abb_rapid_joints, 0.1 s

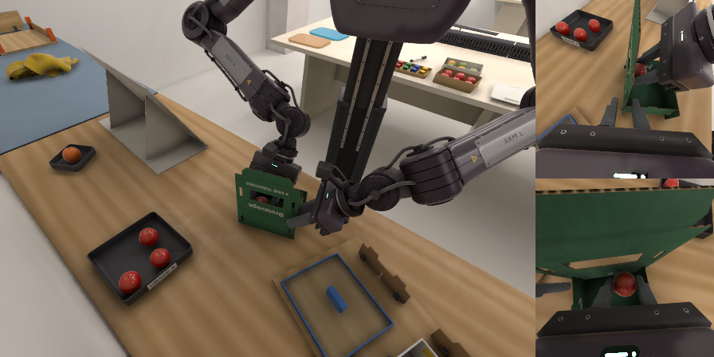R joints 21 50 -68 111 -10 -71 -94, 429 -188 864, 51 -18 -84, -12 -98 14, 40. L joints 44 20 -70 74 -49 -3 -151, 460 -98 885, -2 -70 -71, -100 3 0, 24. Torso joints 855. Base. Camera 848 -42 1373, -69 -22 -69, -32 95 2
T_ROB_R: MoveAbsJ [20.6,49.8,-68.2,111.2,-10.0,-70.6,-93.7], vmax, fine, tool0;
T_ROB_R: g_MoveTo 39.9;
T_ROB_L: MoveAbsJ [43.7,19.8,-70.1,74.1,-49.2,-3.2,-151.4], vmax, fine, tool0;
T_ROB_L: g_MoveTo 24.0;
Set_torso [854.7];
Set_base [0.0,0.0,0.0];

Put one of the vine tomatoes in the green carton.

T_ROB_R: MoveAbsJ [23.0,49.3,-73.3,107.5,-5.9,-67.8,-94.3], vmax, fine, tool0;
T_ROB_R: g_MoveTo 38.8;
T_ROB_L: MoveAbsJ [43.7,19.9,-70.1,74.1,-49.2,-3.2,-151.4], vmax, fine, tool0;
Set_base [-0.1,0.0,0.0];
